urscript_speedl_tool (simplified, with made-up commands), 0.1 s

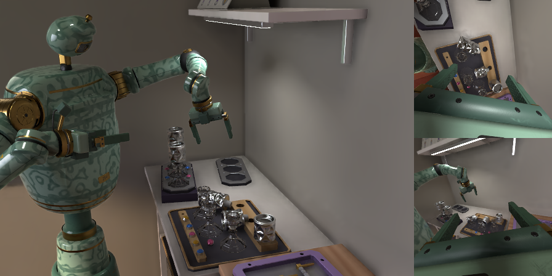R -256 324 1086, 75 9 66, 66 -12 -74, 110. L 13 461 1484, 26 95 14, 94 -22 -24, 110. Base. Camera 784, -1 30 95, 100 3 0

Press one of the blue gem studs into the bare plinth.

right: speedl(in_tool([0.000, 0.000, 0.000, 0.00, 0.00, 0.00]), a=5)
right: rq_move(0)
left: speedl(in_tool([-0.148, -0.033, 0.140, -0.36, -0.01, 2.00]), a=5)
left: rq_move(0)
set_base([0.000, 0.000, 0.00])
